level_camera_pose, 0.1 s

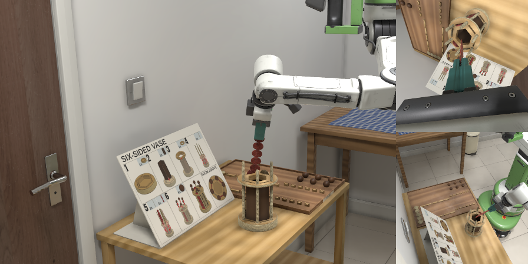R 164 454 1506, -6 89 45, -18 43 -88, 3. Base. Camera 774, -1 28 96, 100 3 0
R541614627494589545482543412003 B500500500

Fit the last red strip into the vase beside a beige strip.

R540612629498594535471533410003
